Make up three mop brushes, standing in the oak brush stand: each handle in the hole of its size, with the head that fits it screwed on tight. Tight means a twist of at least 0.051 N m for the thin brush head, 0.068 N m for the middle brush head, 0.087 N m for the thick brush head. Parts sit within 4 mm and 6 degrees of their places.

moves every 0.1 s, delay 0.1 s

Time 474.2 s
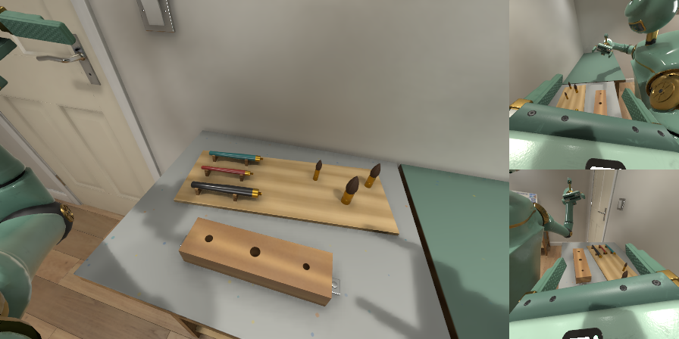C543 R560533266415509553547466581110e625551171 L446518302598509480478535409110e402583300 E526542

hold
R500496499e499506503 L499496499e488496490
R499489498e498512507 L499489498e474488477
R499482497501500500500e496510510 L499482497501500500500e469479471
R499482498e495506510 L500482498e474476474
R500488501e495507510 L501488501e482482480
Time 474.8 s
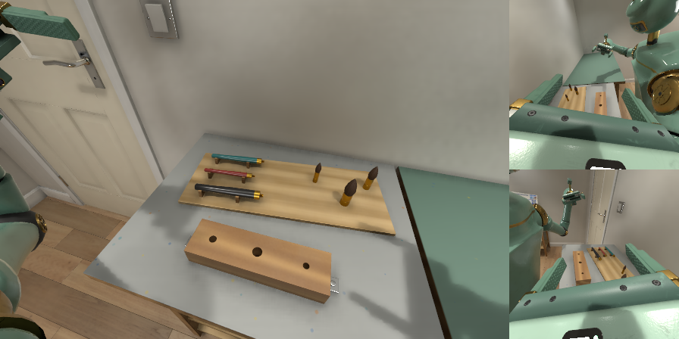C543 R561533268415509553547465581110e626560177 L447517303598509480478536409110e394582295 E526542

R501496503499500500500e497509509 L501496503499500500500e488491487
Re499507505
hold
hold
hold
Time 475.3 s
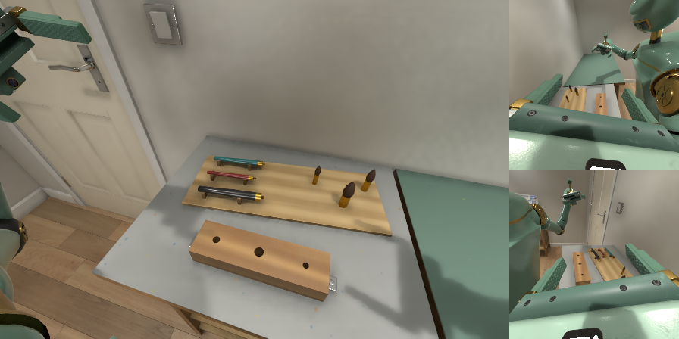C543 R562534270415510552547465581110e625566181 L448518305597509480478535409110e389580290 E526542

hold
L500499500
hold
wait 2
B499500504
B496501513
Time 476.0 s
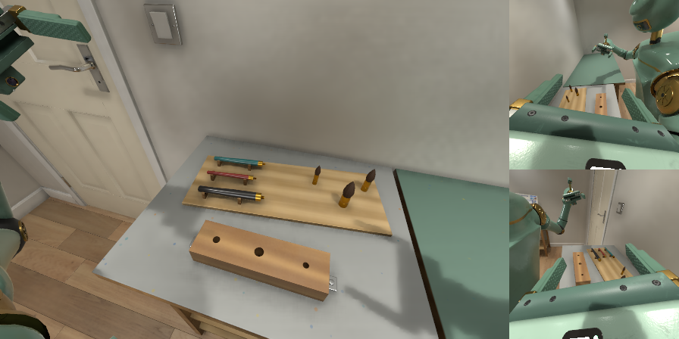C543 R562534270415510552547465581110e625566181 L448518305597509480478535409110e389580291 E526542

B493501525
B490501537
B487502547
B484502556
R499499499 B481502565
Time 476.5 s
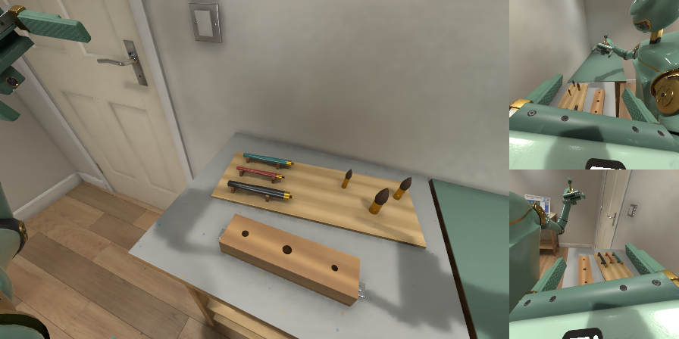C543 R562534270415510552546465582110e625565179 L448518305597509480478535409110e392580293 E526542

B480502571
B479502575
B478502577
B478502577
B479502575
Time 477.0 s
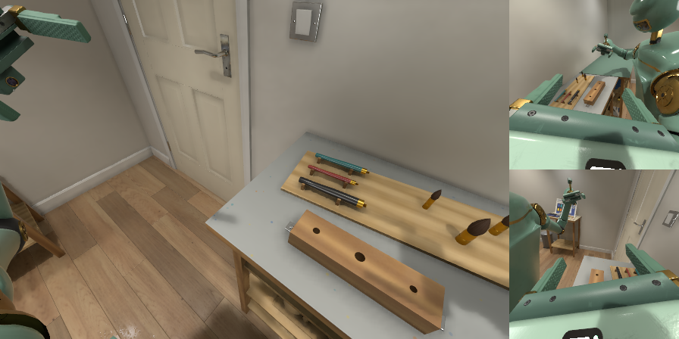C543 R562534270415510552546465582110e625565178 L448518305598509480478535409110e393580294 E526542

B480502570
B481502565
B484502558
B487502548
B489502537
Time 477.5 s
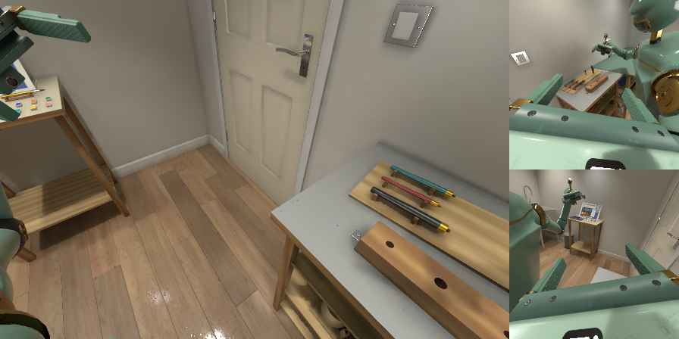C543 R562534270415510552546465581110e625566180 L448518305598509480478535409110e392580293 E526542

B492501526
B496500514
hold
hold
hold
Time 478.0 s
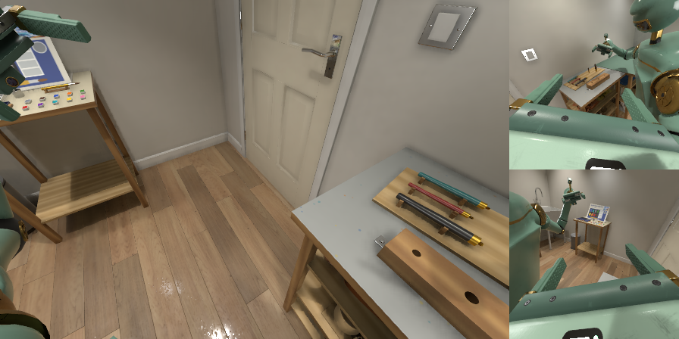C543 R562534270415510552547465581110e625565181 L448518305598509480478535409110e389580290 E526542

hold
hold
hold
E493498
E472493
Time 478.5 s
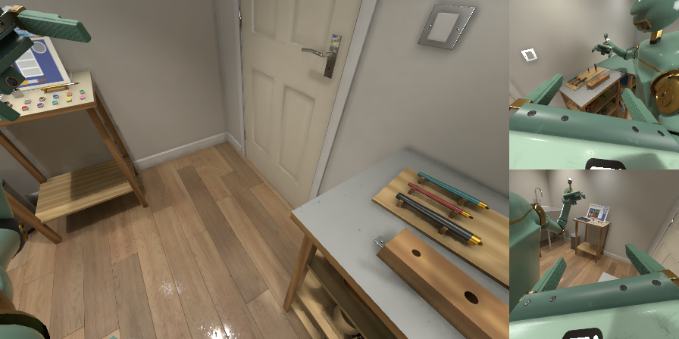C543 R562534270415510552546465582110e625566182 L448518305598509480478535409110e389580290 E526542

E441486
E407478
E379471
E361466
E356465
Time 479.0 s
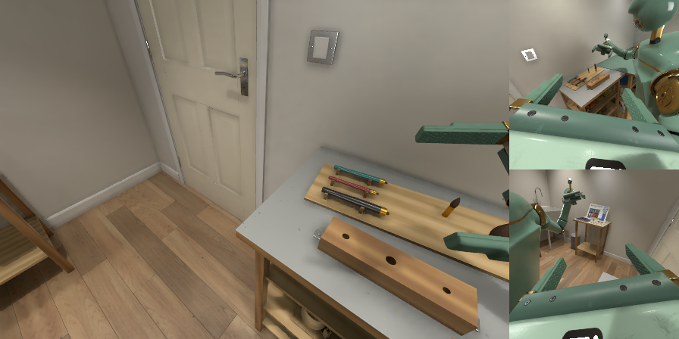C537 R539536291401510513509465593110e633568235 L420521277597509521517535408110e373582239 E502537

E364467
E384472
E414479
E450488
hold
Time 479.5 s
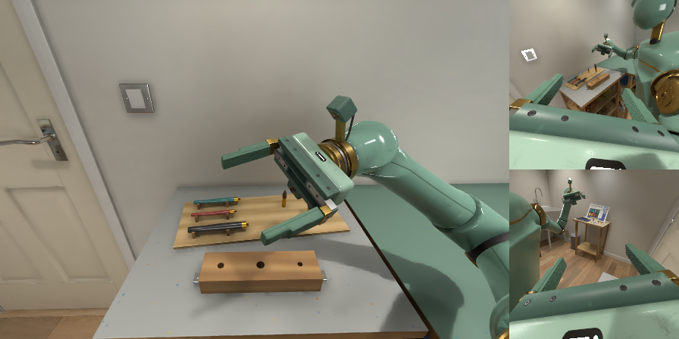C528 R493540301413510452451465580110e601572312 L406524218565509575569535436110e391586160 E465528

hold
hold
hold
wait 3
R499500504500501500500
R495501513499502500500
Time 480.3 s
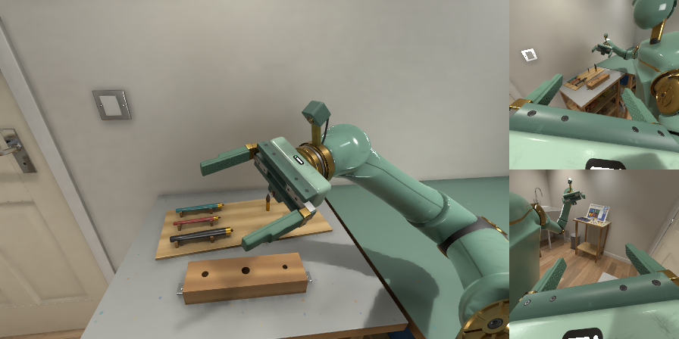C527 R489540300416510447448465578110e596572317 L407525213561509578572535440110e394586154 E462527

R490503526497504499500
R485506538496506498500
R480511547495507496500
R475517554494508494500
R471523558494508492500
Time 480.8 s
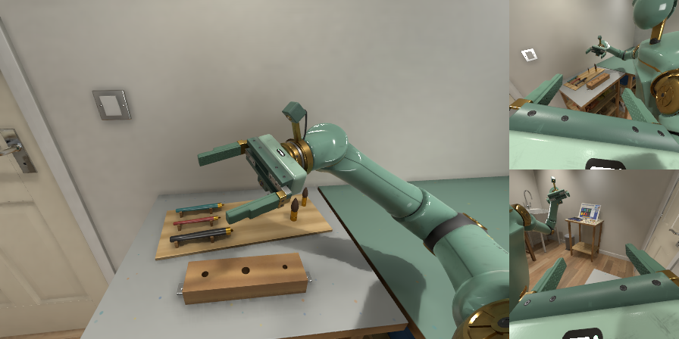C527 R482543316412510454453472584110e590573321 L407525213561509578572535440110e394586154 E462527

R468530560495509489500e468497517
R466536559497510486500e467490518
R468539556499510483500e467485518
R473539554500510482500e467481516
R479537552502510481500e469477514
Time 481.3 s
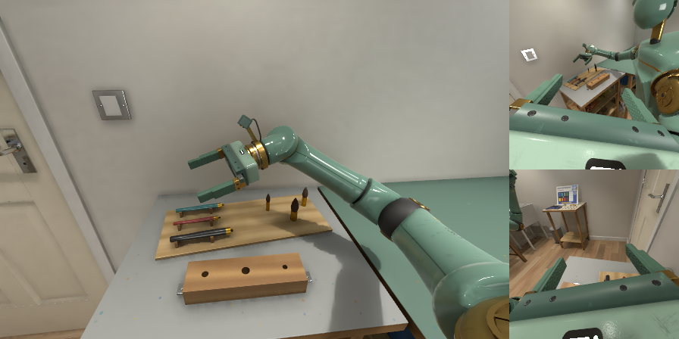C527 R465561347410527465461488591110e572570330 L407525213561509578572535440110e394586154 E462527

R487532548504510481500e472475512
R494526544505510482500e476476509
R500518540505510484500e481477506
R504511533505509487500e486481504
R505506523504506490500e490486502
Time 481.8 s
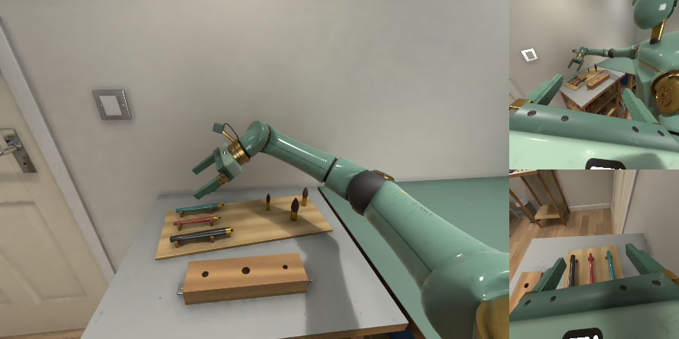C527 R459577372419557482474493596110e558558336 L407525213561509578572535440110e394586154 E462527

R503503513503504494500e495491501
R501501506
hold
R501499500
hold
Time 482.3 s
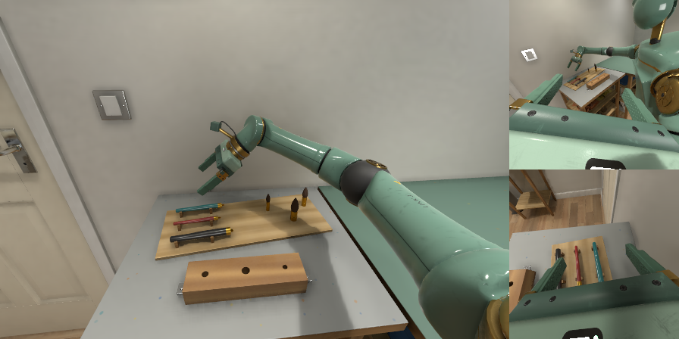C527 R460579379425565489479492597110e554554337 L407525213561509578572535440110e394586154 E462527

hold
hold
R500499499
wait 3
R499504499500500500460
R498509499500500500460
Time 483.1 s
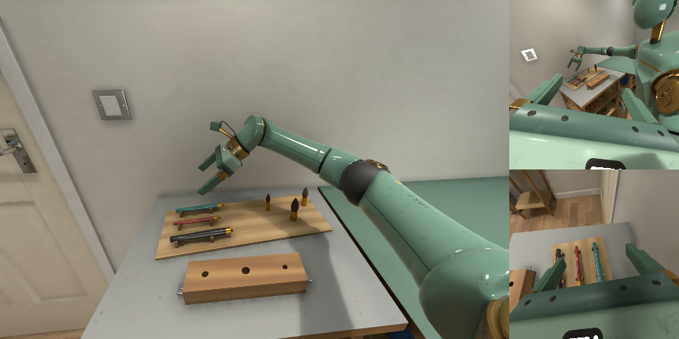C527 R460579379424565490479491597110e555554337 L407525213561509578572535440110e394586154 E462527

R496519499500500500460
R494528500500500500468
R492533500
R491533499500499500497
R492532499
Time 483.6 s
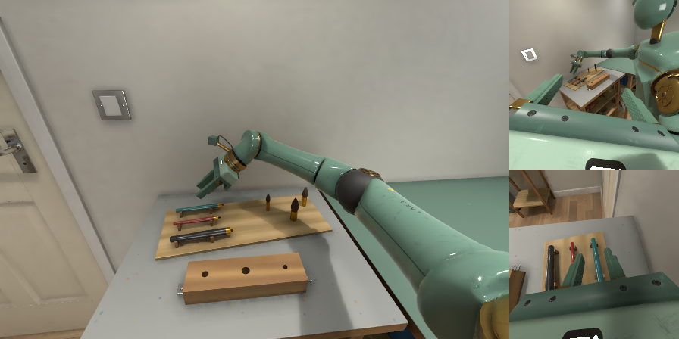C527 R457591379424565489479492597038e552559336 L407525213561509578572535440110e394586154 E462527

R493529499500500500494
R494522500
R495516500
R497510500
R498504499
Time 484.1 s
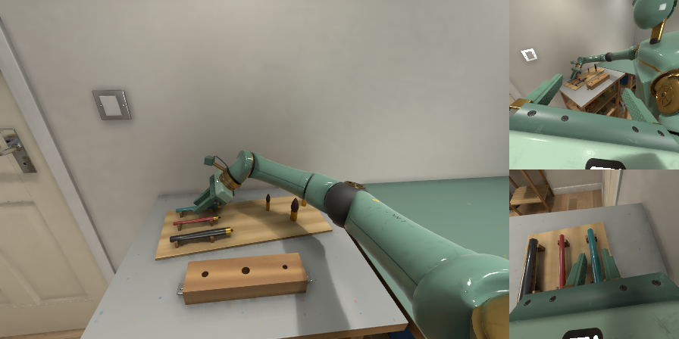C527 R453605378425565489478492597028e547566335 L407525213561509578572535440110e394586154 E462527

R499501499
R500500500500500500497
hold
hold
R501499500500500500475
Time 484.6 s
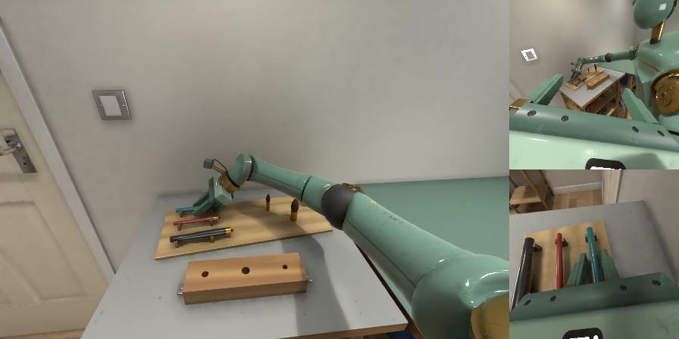C527 R453606378425565488478492597025e546566335 L407525213561509578572535440110e394586154 E462527

hold
hold
R500499499
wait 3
R501497500
R501494500
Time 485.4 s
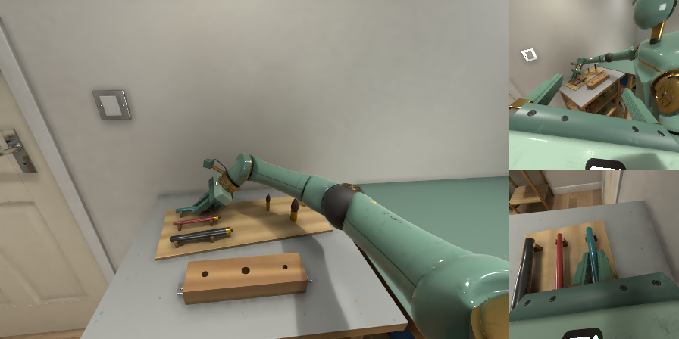C527 R453606378425565488478492597014e546566335 L407525213561509578572535440110e394586154 E462527

R500488499
R500484498498502500500
R502482493492507499500
R504482489485513497500
R506481484477520495500
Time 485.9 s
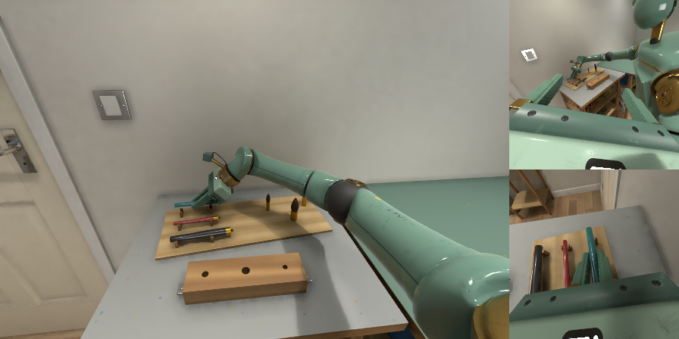C527 R453600377425565489483497599014e549564335 L407525213561509578572535440110e394586154 E462527

R507480479471525494500
R508480477468527494500
R508481475467528494500
R509486473468528494500
R510489471468529494500
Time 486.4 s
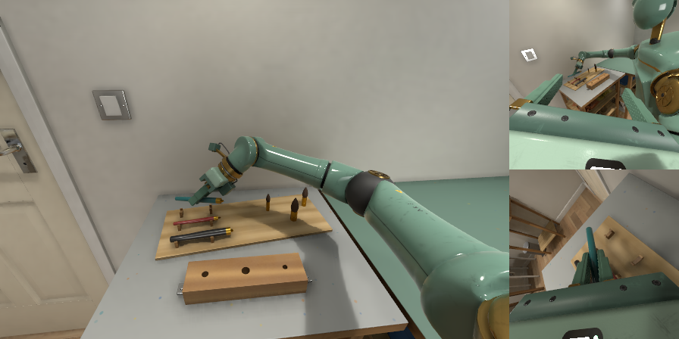C527 R457590367427568489530546584014e559559336 L407525213561509578572535440110e394586154 E462527

R510491471467530494500
R510492471468529493500
R510493470468529493500
R510493470468530493500
R510493470469531493500
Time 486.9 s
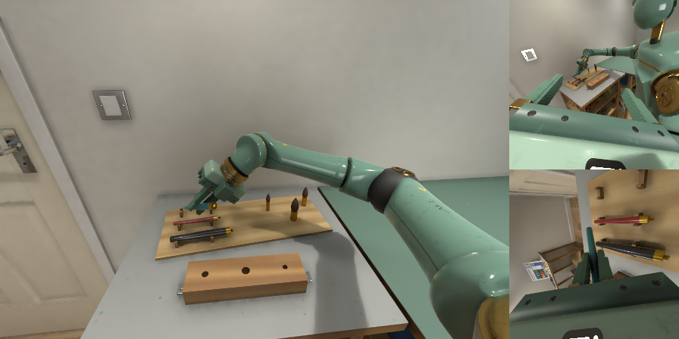C527 R462585351430571489569571518014e569557334 L407525213561509578572535440110e394586154 E462527

R510492470469531493500
R510492469469531494500
R510493470470531494500e508495498
R510493470470531493500e507494498
R510492470470531493500
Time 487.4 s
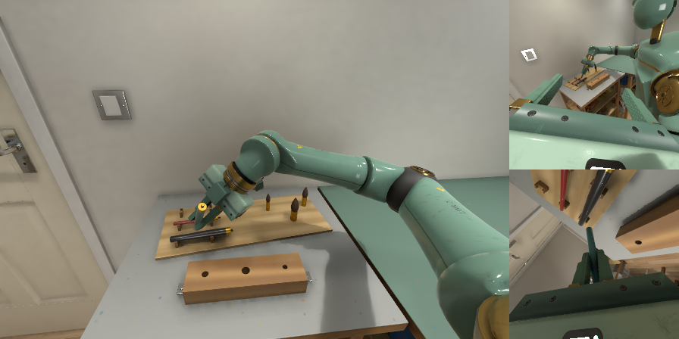C527 R467581335433573489563549440014e575555333 L407525213561509578572535440110e394586154 E462527

R509494472471530494500
R508497474474527494500
R506501481481520495500
R504505488488513497500
R502507495
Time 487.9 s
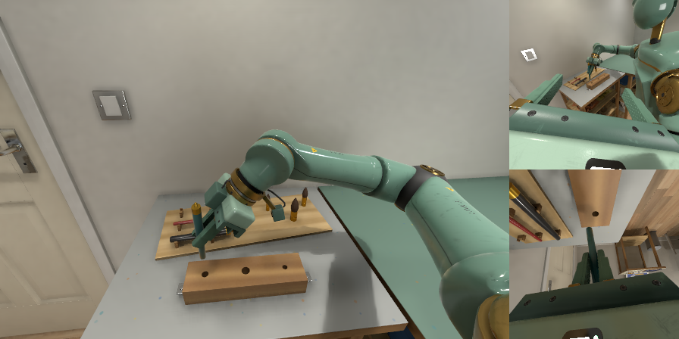C527 R472579321436576488524505403014e577555332 L406525214561509578572535440110e394586154 E462527

R501505498
R500502500500500500500
hold
hold
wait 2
R500502499
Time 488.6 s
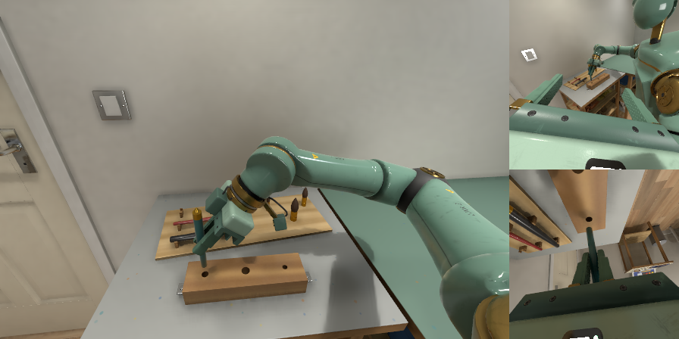C527 R472581320436576488519500402014e578556332 L406525214561509578572535440110e394586154 E462527

R500505498
R500509498
R500511498
R500510499
R501509499
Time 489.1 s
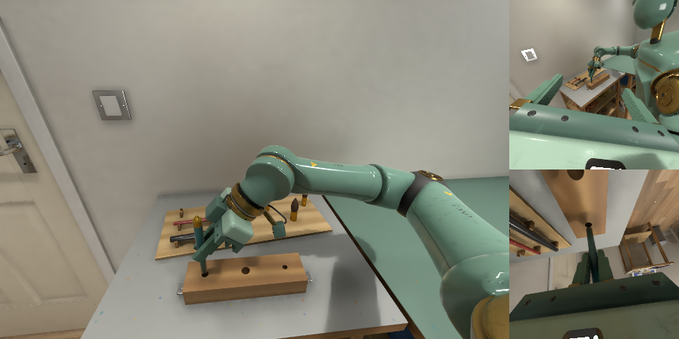C527 R472586319436576488519500402014e578557331 L406525214561509578572535440110e394586154 E462527

R501506500
R500503500
R500502500
hold
hold
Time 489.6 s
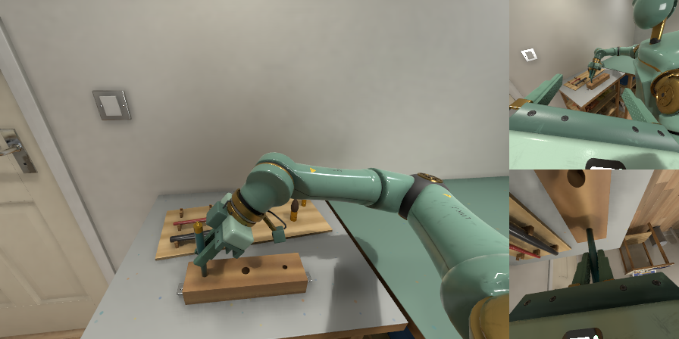C527 R472588319436576488519500402014e578559331 L406525214561509578572535440110e394586154 E462527

hold
R500503499
R500508499
R500513500
R500515500
R501512500
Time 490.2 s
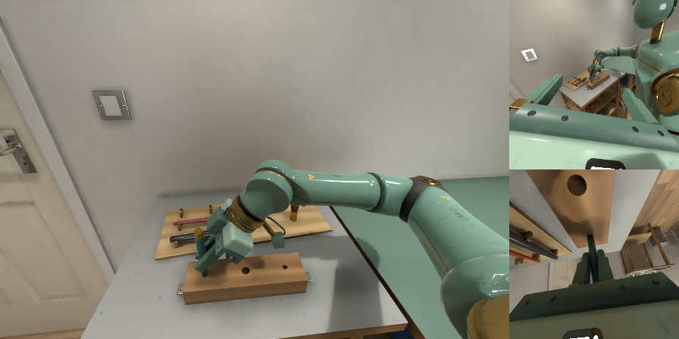C527 R472593319436576488519500402014e579560331 L406525214561509578572535440110e394586154 E462527

R501506500
R500502500
hold
hold
hold
R501500499500500500518
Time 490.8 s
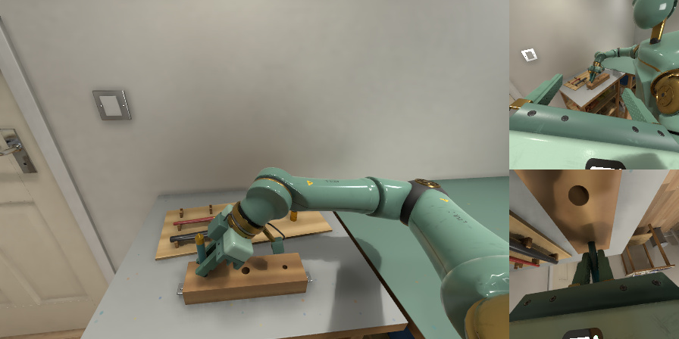C527 R472595319436576488519500402014e579561330 L406525214561509578572535440110e394586154 E462527

hold
hold
R500499500
R502498500
R504494501
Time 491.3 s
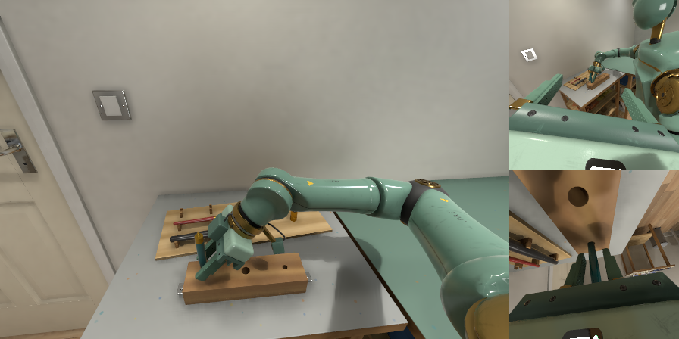C527 R472595319436576488519500402032e579561330 L406525214561509578572535440110e394586154 E462527

R508489502502498500500
R512485505505494501500
R512485509511487503507
R508489513518479504500
R503493515524472505503e505492499
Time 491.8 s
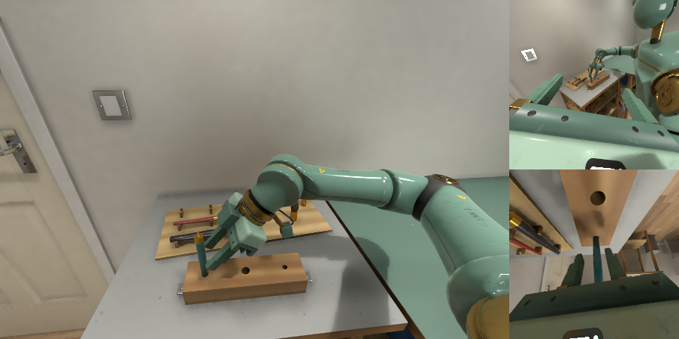C527 R477589322436576488533513406039e584558329 L406525214561509578572535440110e394586155 E462527

R500495517527469506500
R499496517528468506500
R500496517529468506500
R499497517529467506500
R499497517529468507500
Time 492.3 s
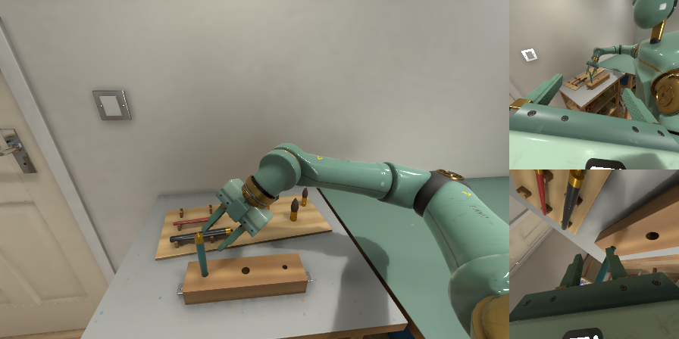C527 R477587331434574487571556457042e584555329 L406525214561509578572535440110e394586154 E462527

R498497516529468507500
R497497516529468507500
R494499515529469507500
R491500513529470507500
R489501511529470507500
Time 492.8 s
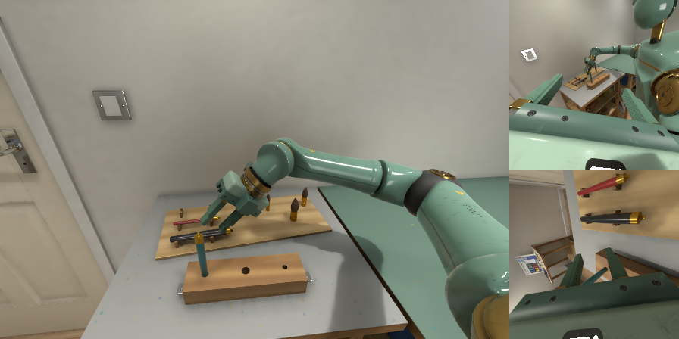C527 R475586340433572485565567536042e582556330 L406525214561509578572535440110e394586154 E462527

R488501511529470507500
R488502512529470507500
R488502512530470507500e488499505
R488502511529471507500
R488501511529471507500
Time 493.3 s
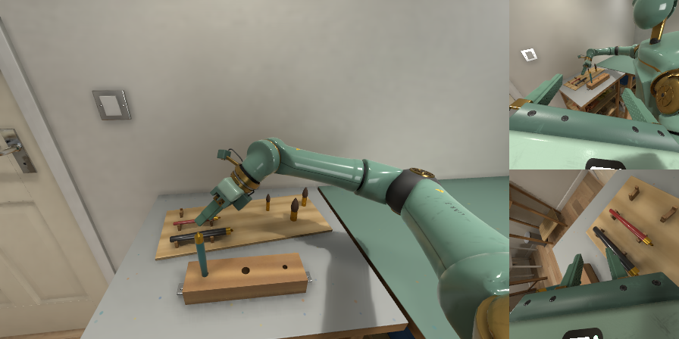C527 R468587346431571485518537591042e575556332 L407525213561509578572535440110e394586154 E462527

R489505510526474506500
R490510507521480505500
R491516504514487504500
R492521501507493502500
R494519500
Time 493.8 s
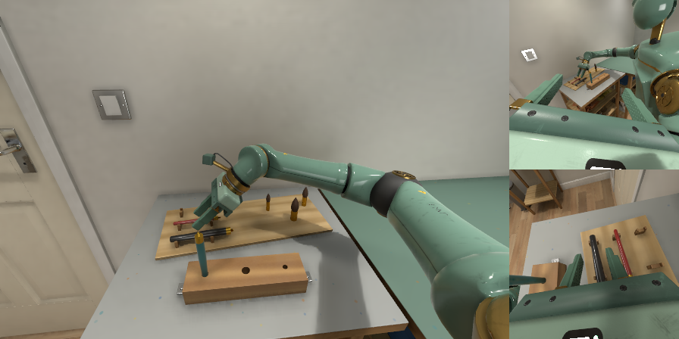C527 R462593350430570484479501598042e569559334 L407524213561509578572535440110e394586154 E462527

R497513499
R499506499
hold
hold
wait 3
R500502500
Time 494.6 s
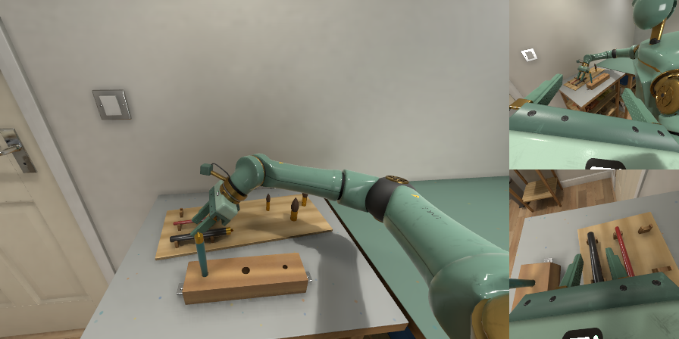C527 R461598350430570484478500598042e567562334 L407524213561509578572535440110e394586154 E462527

R500505499500500500494
R499510498
R498514498501500500496
R497514498
R497512498
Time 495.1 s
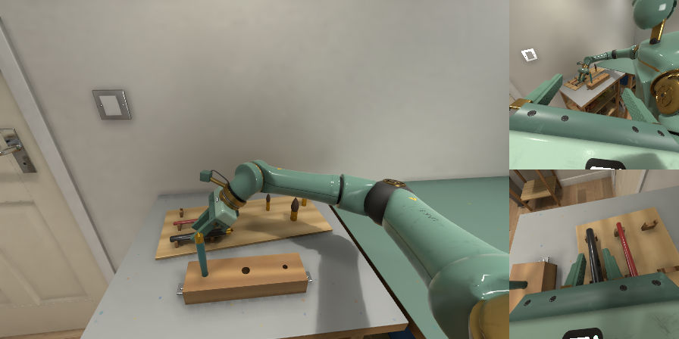C527 R460603349430570485478500598032e567563334 L407525213561509578572535440110e394586154 E462527

R498508499
R499504500
hold
hold
R501500499500500500468
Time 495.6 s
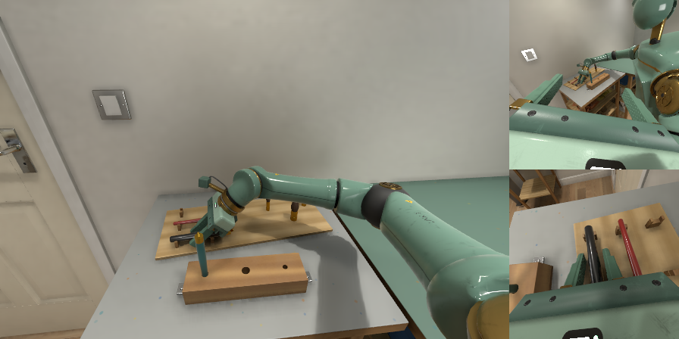C527 R459606349430570485478500598032e566565333 L407524213561509578572535440110e394586154 E462527

hold
hold
R500499500
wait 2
R500497500
R501493500
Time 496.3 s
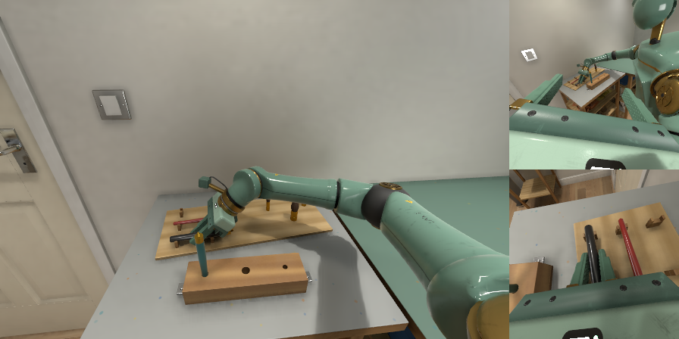C527 R459606349430570485478500598018e566565333 L407524213561509578572535440110e394586154 E462527

R501488499499501500500
R501484498498502500500
R504481496492508498500
R508480494485515497500
R511479491478522496500
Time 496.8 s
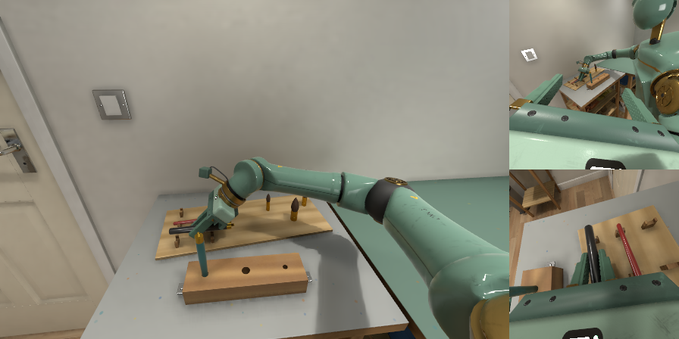C527 R460599348430570485487509599018e567563334 L407525213561509578572535440110e394586154 E462527

R514478489473528495500
R517479491470530494500
R520480493469531494500
R523482497469531494500
R525483501470531495500
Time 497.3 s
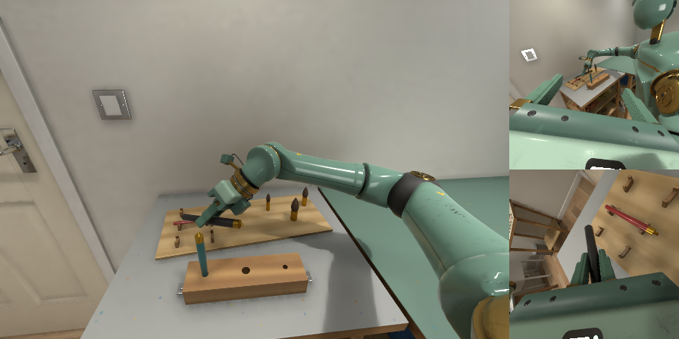C527 R469588344430570487541554574018e576558332 L407525213561509578572535440110e394586154 E462527

R525485502470531495500e522489492
R526485502470531495500
R525486501470531495500
R523487498469531496500
R519491491470531496500
